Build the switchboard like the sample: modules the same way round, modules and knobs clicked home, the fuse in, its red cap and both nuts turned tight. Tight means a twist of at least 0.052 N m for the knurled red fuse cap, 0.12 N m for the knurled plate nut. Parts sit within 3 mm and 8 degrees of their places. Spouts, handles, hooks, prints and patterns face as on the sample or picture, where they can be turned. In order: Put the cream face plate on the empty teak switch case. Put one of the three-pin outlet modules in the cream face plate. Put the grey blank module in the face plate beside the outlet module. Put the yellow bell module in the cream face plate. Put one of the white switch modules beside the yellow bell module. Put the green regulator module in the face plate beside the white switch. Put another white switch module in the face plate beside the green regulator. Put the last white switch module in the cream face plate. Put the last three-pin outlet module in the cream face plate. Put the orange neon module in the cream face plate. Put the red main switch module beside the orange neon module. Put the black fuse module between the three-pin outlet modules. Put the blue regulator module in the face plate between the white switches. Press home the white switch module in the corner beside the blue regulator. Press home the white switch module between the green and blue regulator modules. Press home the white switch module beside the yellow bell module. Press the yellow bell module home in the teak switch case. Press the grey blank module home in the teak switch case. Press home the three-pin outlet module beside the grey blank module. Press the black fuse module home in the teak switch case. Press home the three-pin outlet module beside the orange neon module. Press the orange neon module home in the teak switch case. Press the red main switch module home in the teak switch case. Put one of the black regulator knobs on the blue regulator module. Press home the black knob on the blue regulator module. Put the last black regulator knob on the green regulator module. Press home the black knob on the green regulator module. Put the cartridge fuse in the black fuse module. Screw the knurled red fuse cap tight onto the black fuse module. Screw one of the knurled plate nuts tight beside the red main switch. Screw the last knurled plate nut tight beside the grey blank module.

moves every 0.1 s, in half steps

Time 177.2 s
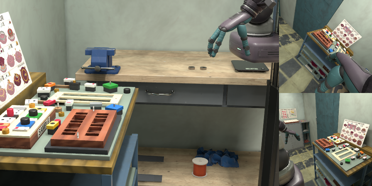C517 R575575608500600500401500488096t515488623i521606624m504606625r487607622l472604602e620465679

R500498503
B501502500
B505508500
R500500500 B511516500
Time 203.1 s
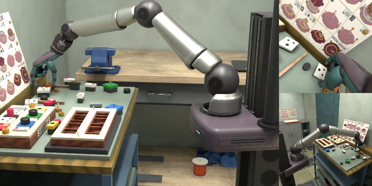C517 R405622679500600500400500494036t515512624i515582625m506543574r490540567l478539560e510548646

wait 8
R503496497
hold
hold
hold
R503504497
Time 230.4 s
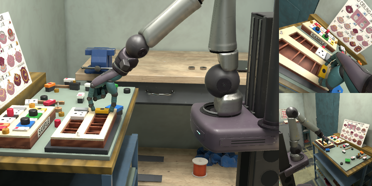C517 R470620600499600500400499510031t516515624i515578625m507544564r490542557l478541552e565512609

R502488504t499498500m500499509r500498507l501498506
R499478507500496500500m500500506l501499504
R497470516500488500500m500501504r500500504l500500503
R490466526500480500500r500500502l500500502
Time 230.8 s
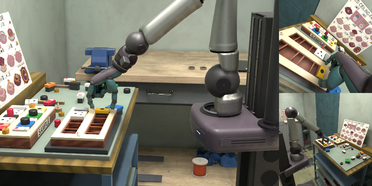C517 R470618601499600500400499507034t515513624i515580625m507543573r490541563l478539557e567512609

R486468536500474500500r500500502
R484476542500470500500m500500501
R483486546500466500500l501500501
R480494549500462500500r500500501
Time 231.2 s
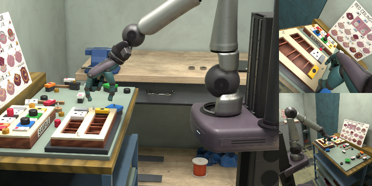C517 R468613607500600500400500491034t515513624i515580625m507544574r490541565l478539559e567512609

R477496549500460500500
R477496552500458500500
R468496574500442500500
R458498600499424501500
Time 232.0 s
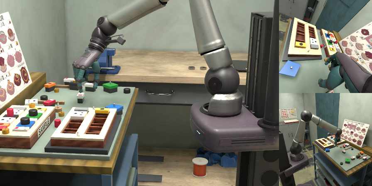C517 R454613637500600500438500422034t515513624i515580625m506544574r490541566l479539559e540520630

R452508624500406500500
R458516613500414500500
R468530587500434500500
R479540559500456500500
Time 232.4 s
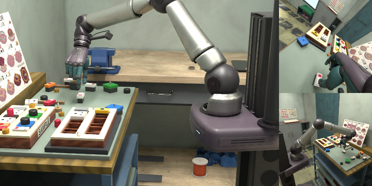C517 R446615656500600499484499401034t515513624i515580625m507544574r490541566l479539559e522538648

R489540530500476500500
R495532512
R499518501
hold
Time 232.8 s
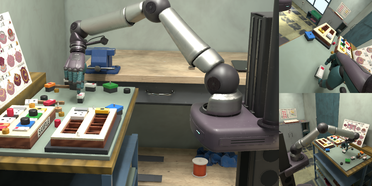C517 R444621660500600499495499400034t515513624i515580625m506544574r490541566l479539559e517544651

hold
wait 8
R504498498
hold
R503498497
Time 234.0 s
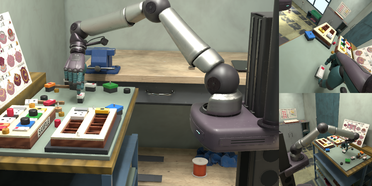C517 R444622660500600499495499400034t515513624i515580625m506544574r490541566l479539559e517544651

hold
hold
R504504498
R504512498501500501500
R503520500
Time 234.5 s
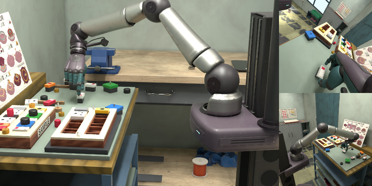C517 R444623660500600500495500400034t515513624i515580625m506544574r490541566l479539559e517544651

R503524500t500505500i500495500
R503520500
R501512499t500505500i500495500
Rt500504500i500495500
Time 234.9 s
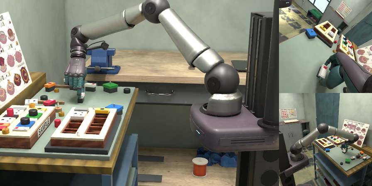C517 R444626660500600500495500400027t515518624i515575625m507544574r490541566l479539559e516545652

R501500499t500504500i500495500
Rt500503500i500497500
Rt501509498i501491498m500500498r500500498l500500498
Rt501516497i502485497m500500497r500500497
Rt501517497i502484497m500500497l501500497
R505492491500504500500t501518496i502483496m500500497r500500497
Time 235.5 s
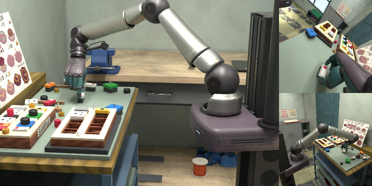C517 R444626660500600500495500400024t515519624i516573625m507544571r490540563l479539557e516545652

R510482480500512500500m500500497r500500497l501501498
R518462459500528500500m500500497l500500498
R526440435500544500500t501517497m500500497r500500497l500500498
R535422413500560500500
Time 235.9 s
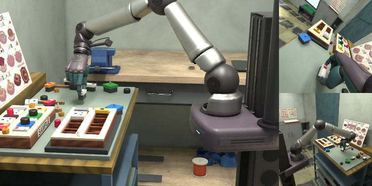C517 R447620653500600500477500403024t515519624i516573625m507544567r490540560l479540554e522537648

R542418397500570500500m500500497r500501497l500501498
R544428386500578500500
R548446379500582500500m500500497r500501498l500501498
R550466373500586500500
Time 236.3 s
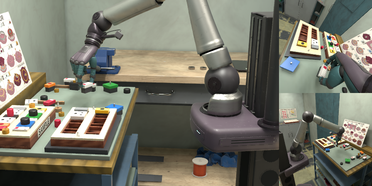C517 R454608633501600500436501423024t515519624i516573625m507544564r490541557l478541552e540520631

R553484370499590501500
R551494379499586501500t502518496m500501499r500501499l500501499
R546500393500576500500
R539500409500566500500
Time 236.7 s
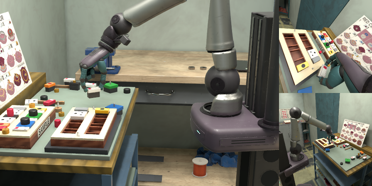C517 R462607613501600500408501462024t515519624i516573625m507545563r490542556l478542551e560512614

R533502419500558500500
R528506431500550503500
R522508439500542503500
R521512444499540501500
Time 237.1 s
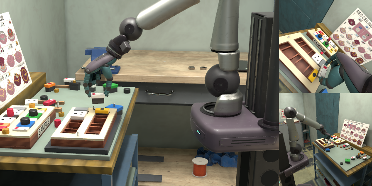C517 R467609601500600501401500490024t515519624i516573625m507545563r490542556l478542551e569511609

R520514448499536501500
R517516454499534501500
R512514465499526501500
R506510481500516500500
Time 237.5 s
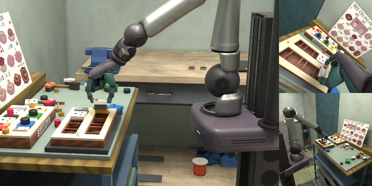C517 R470611593500600500400500507024t515519624i516573625m507545563r490542556l478542551e571511608

hold
hold
hold
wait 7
R502500504
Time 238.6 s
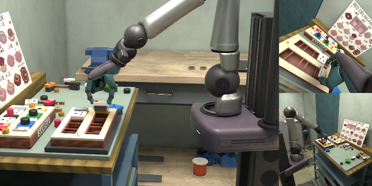C517 R470612593500600500400500509024t515519624i516573625m507545563r490542556l478542551e570511608

hold
hold
hold
R501502501500502500500
R501508501
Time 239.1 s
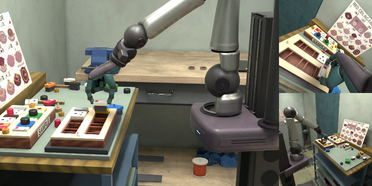C517 R470612593500600500400500510024t515519624i516573625m507545563r490542556l478542551e570511608

R501518501499502499500
R501524501
R501524501
R501520501
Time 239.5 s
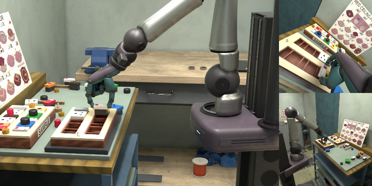C517 R470615593501600500401501510024t515519624i516573625m507545563r490542556l478542551e567512609

R503514503
R501512501
R501510501
R501508501
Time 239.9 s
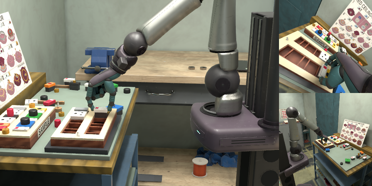C517 R470618593501600500401501510024t515519624i516573625m507545563r490542556l478542551e565512609

hold
hold
hold
R501506501t503521495i502480495r499501499
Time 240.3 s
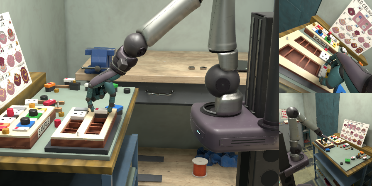C517 R470619593501600500401501510024t515520624i516573625m507545563r490542556l478542551e565512609

R501514501t503527493i503473492
R501518501t503528492i503472492
R501516501t502529492
R501514501
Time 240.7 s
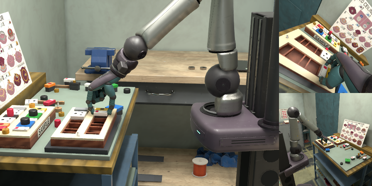C517 R470621593501600500401501510024t515520624i515573625m507545563r489543556l478542551e563512609

Rt502522495i503478495
R501502501t501508499i501493499
R501496501t500499500i500501500
Rt500497500i500503500
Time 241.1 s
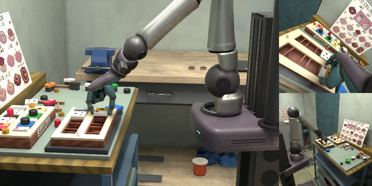C517 R470621593501600500401501510027t515518624i515574625m507545563r489543556l478542551e563512609

R501496501t500495500i500505500
Rt500495500i500506500m500499505r500498504l501498502
R501494501i500504500m500498507r500499504l500499503
R502486504t500499500m500498508r500498507l501498506
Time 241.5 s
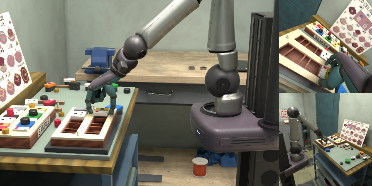C517 R470620593501600500401501510033t515513624i515580625m507543568r490541559l478540553e563512609

R500476508m500500506l500500504
R501464525499494501500m500501504r500500504
R501458547500488500500r500500502l500500502
R502466569500484500500r500500502
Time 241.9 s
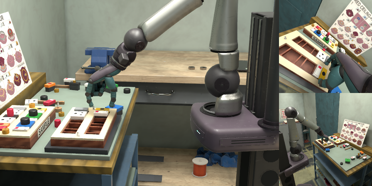C517 R470615598501600500400501507033t515513624i515580625m507544573r490541564l478540558e568511609

R503480583500480500500m500500501
R503492592500478500500r500500502l501500501
R502496599500476500500
R501498603500476503500
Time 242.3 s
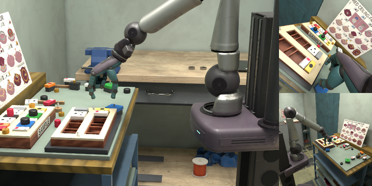C517 R470613614501600500400501494033t515513624i515580625m507544574r490541566l479540559e570511609

R500498613500472503500l500499501
R501498625500470503500
R501498636501466501500
R503498640500466500500
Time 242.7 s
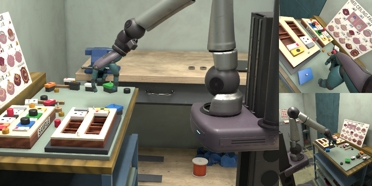C517 R470613635501600500403500477033t515513624i515580625m507544574r490541566l478539560e563512612

R503500643500466500500
R504500641500466500500
R504500641501466501500
R504500641501466501500
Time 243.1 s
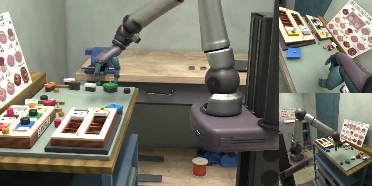C517 R470613659500600500409500458033t515513624i515580625m507544574r490541566l478539560e552515624

R504500641500466500500
R504500641500466500500
R504504636500468500500
R504512627500470500500
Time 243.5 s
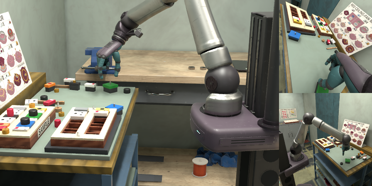C517 R470613683500600500419500441033t515513624i515580625m507544574r490541566l478539560e543522640

R502524605500476500500
R502540575500482500500
R504544544
R504538520
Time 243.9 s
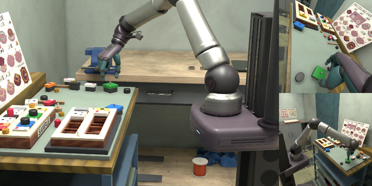C517 R471620695500600499426500433033t515513624i515580625m507544574r490541566l478539560e537531653

R503524506
hold
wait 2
R501498499
hold
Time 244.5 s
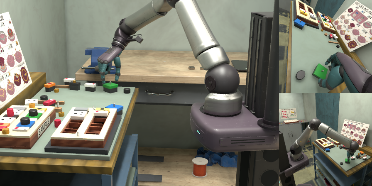C517 R471622696500600500426500433033t515513624i515580625m507544574r490541566l478539560e536532654

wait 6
R503498497
hold
hold
R503498497
hold
hold
R500504497
R500510497
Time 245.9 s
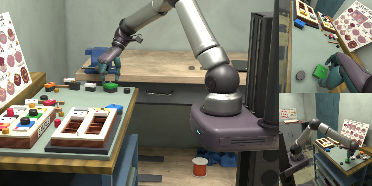C517 R471622695500600500426500433033t515513624i515580625m507544574r490541566l478539560e537532654

R500520497
R503524497t500505500i501495500
R503520497
R504512498t500505500i500495500
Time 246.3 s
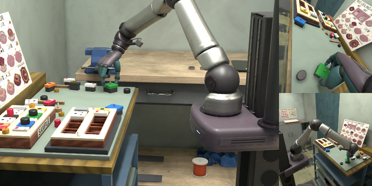C517 R471626695500600500426500433027t515517624i515576625m507544574r490541566l478539560e536533655

Rt500504500i500495500
Rt499500500i500498500
R501500499t500505499i501494499m500500499r500500499l501500499
Rt501512498i502488498m500500497r500500497l501501497
Rt502517496i502483496
Rt501516497m500500497r500500497l501501497
R501492493t501517496i501483496m500500497r500500497l501500498
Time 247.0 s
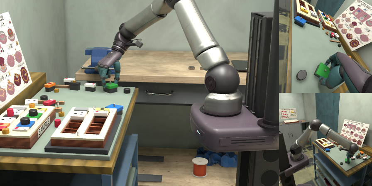C517 R471627695500600500426500433024t515520624i516573625m507544571r490540563l479540557e536534655

R502482480500504500500t501517497m500500497l500500498
R501464460501508501500m500500497r500500497l500500498
R501442433501514501500m500500497l500500498
R501428412500518500500m500500497r500501497l500501498
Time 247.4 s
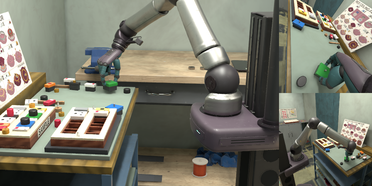C517 R470622690500600500423500436024t515520624i515573625m507544567r490540560l479540554e538529650

R499422397500520500500
R501430388500522500500m500500497r500501497l500501498
R500442378500524500500
R501460371500526500500
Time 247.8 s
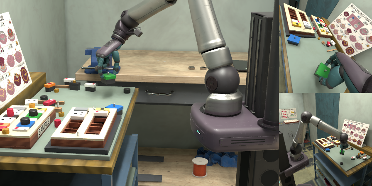C517 R470610672500600500415500447024t515520624i515573625m507544564r490541557l478541552e547518633

R500478368497528500500m500501499r500501499l500501499
R500492368497528500500
R500498368499528501500
R500500368500528500500
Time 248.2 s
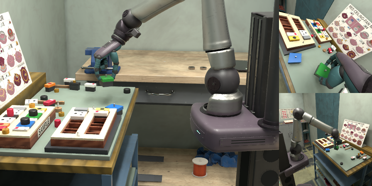C517 R470607649500600499408500461024t515520624i515573625m507545563r490542556l478542551e557513619

R500498368500528500500
R500498368500528500500
R499498367500528500500
R499498370500528500500
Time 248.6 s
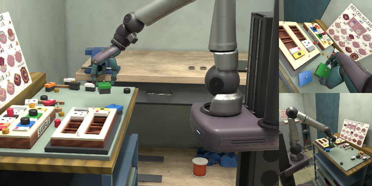C517 R470607626501600500403500477024t515520624i515573625m507545563r490542556l478542551e567512610

R498498371499528501500
R499498375499526501500
R498498380499526501500
R498502385499526501500
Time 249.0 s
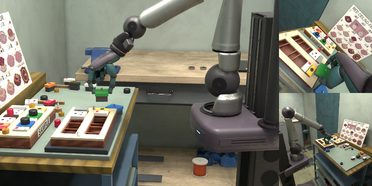C517 R469608605501600500400501492024t515520624i515573625m507545563r490542556l478542551e573511608

R497508393499524501500
R498518398499524501500
R499522418499518501500
R498520442499514501500
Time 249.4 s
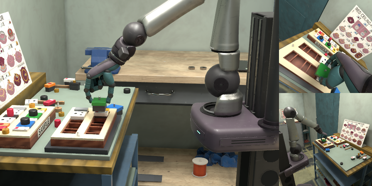C517 R469610587500600500400500506024t515520624i515573625m507545563r490542556l478542551e569511609

R500512470
hold
hold
R501500501
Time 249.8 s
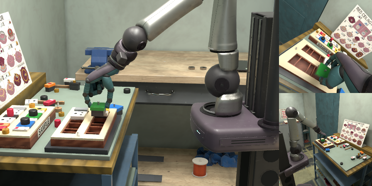C517 R469612583500600499400500509024t515520624i515573625m507545563r490542556l478542551e566512609

hold
Rt500517497r500501499
hold
hold
hold
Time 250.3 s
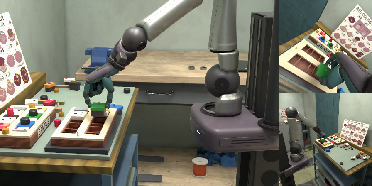C517 R469612583500600499400500509024t514520624i515573625m507545563r490543556l478542551e566512609

hold
hold
R502500504
hold
hold
R500498503
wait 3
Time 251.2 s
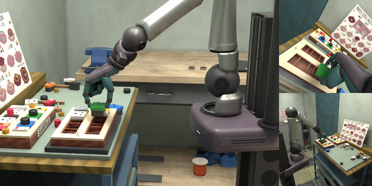C517 R469612583500600499400500509024t514520624i515573625m507545563r490543556l478542551e566512609

R501504501499502499500
R501508501
R501516501
R501522501497500500500
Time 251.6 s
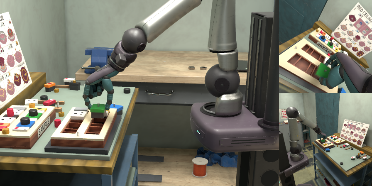C517 R469614583500600499400501510024t514520624i515573625m507545563r490543556l478542551e565512609

R501524501
R501520501
R501514501
R503510503
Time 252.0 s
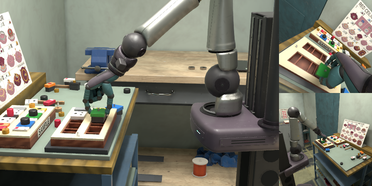C517 R469617583500600498400501510024t514520624i515573625m507545563r490543556l478542551e562512610

R503508503
R501508501
R501506501
hold
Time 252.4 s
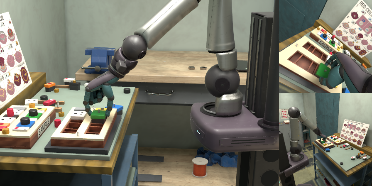C517 R469619583500600498400501510024t514520624i515573625m507545563r490543556l478542551e561512610

hold
hold
R501504501
R501508501t501513498i502487498
R501510501t501505499i501496499
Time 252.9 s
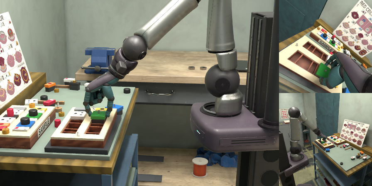C517 R469619583500600498400501510025t514519624i515573625m507545563r490543556l478542551e561512610

Rt500499500i500501500
R500504503t500497500i500503500
Rt500495500i500504500
R501500501t500495500i500505500m500499505r500498504l501498504
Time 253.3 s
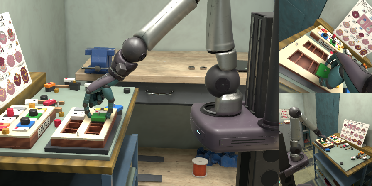C517 R469620583500600498400501510029t514516624i515577625m507545563r490543556l478542551e560512610

R501496501i500503500m500498507l500499503
R501488501t501499500m500499509r500498507l501498506
R500478506l500499503
R494464522m500501504r500500504l500500503
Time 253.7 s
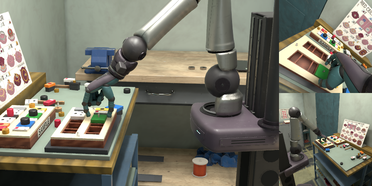C517 R469619583500600498400501510033t515513624i515580625m507543572r490540562l478540556e561512610

R489458542r500500502l500500502
R479464570500500500500r500500502
R471478595500502500500r500500502
R465490614l501500501
